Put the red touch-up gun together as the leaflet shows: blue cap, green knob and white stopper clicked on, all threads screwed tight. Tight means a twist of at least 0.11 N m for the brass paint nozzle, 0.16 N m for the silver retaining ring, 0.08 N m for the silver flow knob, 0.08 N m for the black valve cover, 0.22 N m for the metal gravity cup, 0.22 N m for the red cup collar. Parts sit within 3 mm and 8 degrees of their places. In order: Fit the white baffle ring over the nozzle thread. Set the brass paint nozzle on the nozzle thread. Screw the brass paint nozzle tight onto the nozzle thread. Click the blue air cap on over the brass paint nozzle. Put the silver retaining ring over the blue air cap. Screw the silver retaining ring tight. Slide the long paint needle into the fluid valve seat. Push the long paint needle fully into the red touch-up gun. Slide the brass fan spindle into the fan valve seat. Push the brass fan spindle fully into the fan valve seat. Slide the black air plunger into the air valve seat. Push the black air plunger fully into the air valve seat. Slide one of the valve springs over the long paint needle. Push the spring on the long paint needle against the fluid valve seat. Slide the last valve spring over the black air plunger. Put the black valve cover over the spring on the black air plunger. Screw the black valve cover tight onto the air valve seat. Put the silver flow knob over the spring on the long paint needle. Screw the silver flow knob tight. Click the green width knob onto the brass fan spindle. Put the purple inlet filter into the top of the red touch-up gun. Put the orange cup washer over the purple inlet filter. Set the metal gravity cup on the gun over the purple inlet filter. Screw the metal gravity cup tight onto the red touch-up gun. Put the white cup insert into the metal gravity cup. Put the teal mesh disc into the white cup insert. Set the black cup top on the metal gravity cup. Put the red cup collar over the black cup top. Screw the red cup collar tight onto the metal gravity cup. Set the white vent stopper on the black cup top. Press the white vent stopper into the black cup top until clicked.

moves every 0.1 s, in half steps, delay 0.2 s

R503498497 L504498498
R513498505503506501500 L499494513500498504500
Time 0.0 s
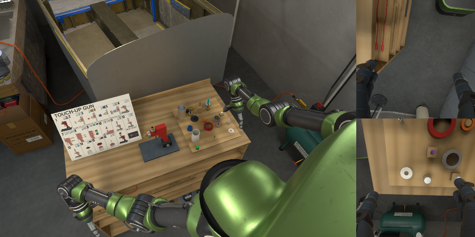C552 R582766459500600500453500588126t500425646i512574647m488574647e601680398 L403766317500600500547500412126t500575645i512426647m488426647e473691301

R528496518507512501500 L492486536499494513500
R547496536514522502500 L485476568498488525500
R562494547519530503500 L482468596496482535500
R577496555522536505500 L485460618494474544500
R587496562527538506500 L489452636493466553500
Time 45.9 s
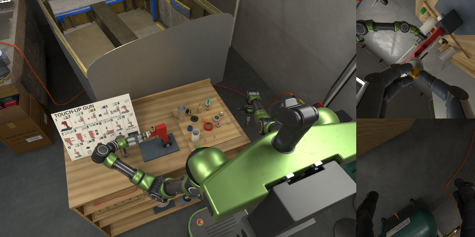C552 R628837520503595531502469595126t500425646i512574647m488574647e626756435 L452751418593500536472564571007t500512644i512486646m488490646e478768350

L504500498
hold
hold
hold
hold
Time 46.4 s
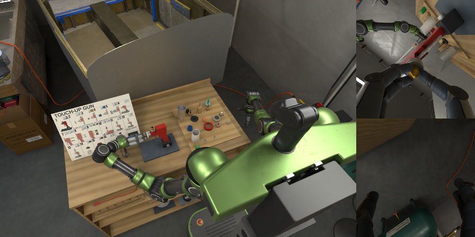C552 R628837520503595531502469595126t500425646i512574647m488574647e626756435 L452751418593500536472564571007t500513644i512486646m488490646e478768350

hold
hold
hold
L504500498511500506500
L504498500540500515500
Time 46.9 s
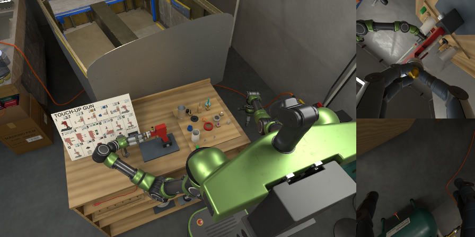C552 R628837520503595531502469595126t500425646i512574647m488574647e626756435 L452751418593500536472564571007t500513644i512487646m488490646e478768350

L504498500569500526500
L504498498587500533500
L504498498593500537500t500488495i500517492
L504496498596500538500
L504498500585498532500
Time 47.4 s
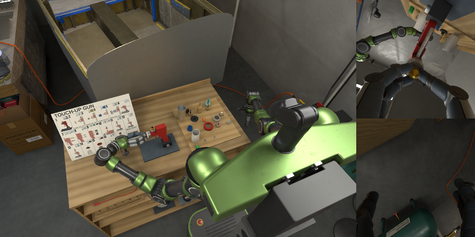C552 R628837520503595531502469595126t500425646i512574647m488574647e626756435 L452750418594500535465523591007t500513644i512487646m488490646e482771348

L504498500557498520500
hold
hold
L503500501503500501500
hold
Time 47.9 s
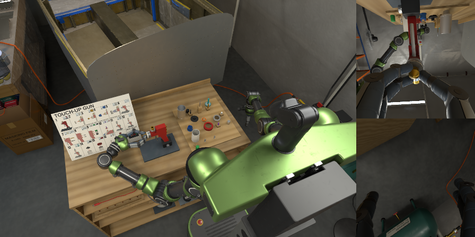C552 R628837519503595531502469595126t500425646i512574647m488574647e626756435 L452750418593500536465483592007t500513644i512487646m488490646e483772347

hold
hold
L500500500
L497500497
hold
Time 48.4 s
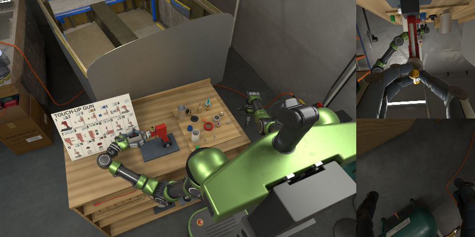C552 R628837519503595531502469595126t500425646i512574647m488574647e626756435 L452750418593500536465482592007t500513644i512487646m488490646e483772347

hold
hold
hold
L503500501t500489495i500514494m500506497
L505500502t500495498i500506498m500502499
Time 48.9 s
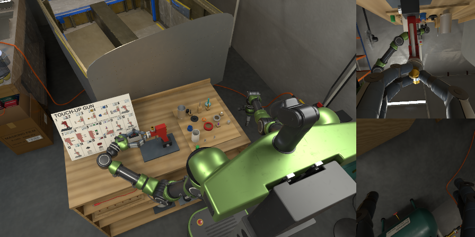C552 R628837520503595531502469595126t500425646i512574647m488574647e626756435 L452750418593500536465482592007t500513644i512487646m488490646e483772347

Lt500501500i500499500m500499500
L504500500495500498500t500502500i500498500m500498500
L504500500471500489500t500503500i500498500m500497500
L504500500440500479500t500504500i500497500m500497500
L504498498418500469500m500497500
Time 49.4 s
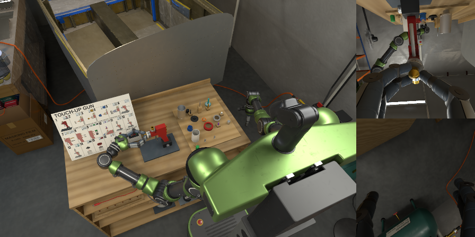C552 R628837520503595531502469595126t500425646i512574647m488574647e626756435 L452750418593500536465487593012t500515644i512484646m488487646e483772347

L501498497408498465500t500501500
L501498497405498464500
L501500497410498466500
L504508489437500476500t500501500m500497500
L505518482466500487500
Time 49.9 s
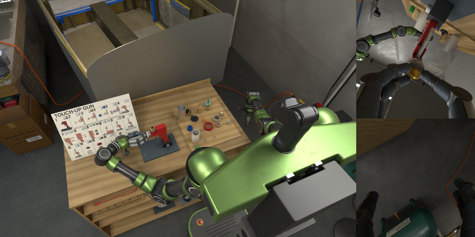C552 R628837520503595531502469595126t500425646i512574647m488574647e626756435 L453751418593500536469551580017t500517645i512482646m488485646e480770349

L506528480t500502501m500497501
L507528482
L509506476
L513480470
L509468481
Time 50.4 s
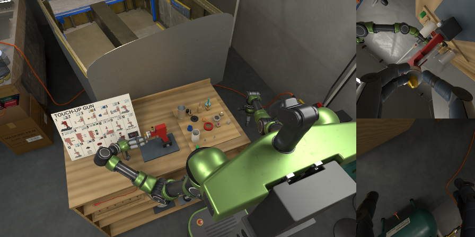C552 R628837520503595531502469595126t500425646i512574647m488574647e626756435 L454755415593500536473565571021t500519645i512482646m488481647e481770348

L502474499i500499501
L495482518
L490486526
L490476526
L494468520t500498499
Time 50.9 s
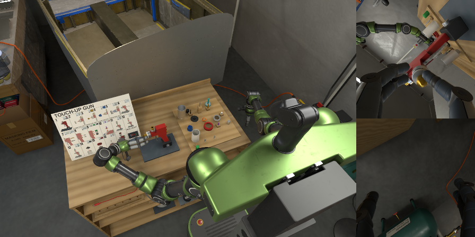C552 R628837520503595531502469595126t500425646i512574647m488574647e626756435 L454751414593500536473565571024t500522646i512481647m488481647e480770349

L502466504t500497499
L505472491t500496499
L502484499t500496499
L496494515t500494499
L488506536t500493498
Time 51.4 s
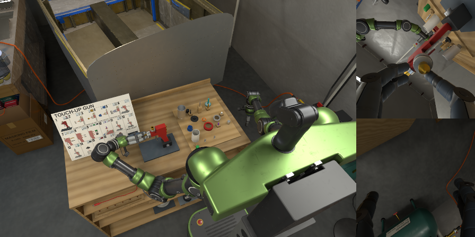C552 R628837520503595531502469595126t500425646i512574647m488574647e626757435 L453745417593500536472564571026t500524646i512481647m488481647e478768350

L484512547t500496499
L490518531t500501500
L498518505
L508522483
L509522476
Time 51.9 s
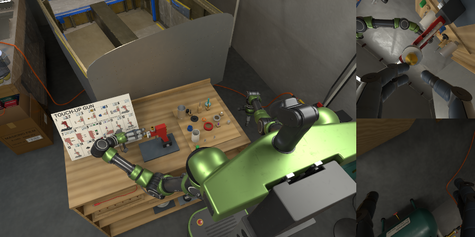C552 R628837520503595531502469595126t500425646i512574647m488574647e626756435 L450748423593500536473564571021t500519645i512481647m488481647e476766353

L509526481i500503499
L506524489i500506498
L508524483i500507498
L511524475i500509498
L511526475i500510498
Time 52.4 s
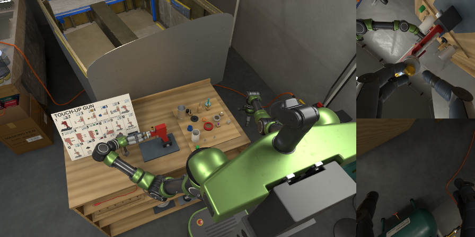C552 R628837519503595531502469595126t500425646i512574647m488574647e626756435 L451752420593500536473565571024t500520645i512476648m488481647e478768351

L509528481i500505499
L504528494i500499500m500507498
L501522502m500508498
L504508498i500497501m500510498
L507490486m500511497
